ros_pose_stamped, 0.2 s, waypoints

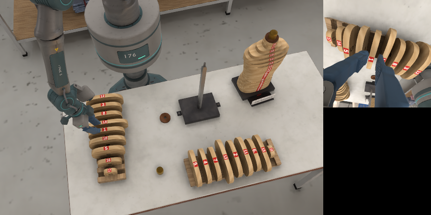R 441 -243 144, 4 26 -96, -99 15 0, 24. Base. Camera 1059 -86 1283, -47 10 -88, 29 96 -5
pose: {position: {x: 0.4412, y: -0.2434, z: 0.1444}, orientation: {x: -0.646, y: 0.752, z: 0.089, w: 0.100}}
gripper: {position: 0.0235}
base: {forward: 0.0000, left: 0.0000, turn_left: 0.000}

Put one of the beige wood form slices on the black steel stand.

pose: {position: {x: 0.4429, y: -0.2372, z: 0.1415}, orientation: {x: -0.646, y: 0.752, z: 0.089, w: 0.100}}
base: {forward: 0.0001, left: -0.0002, turn_left: 0.000}
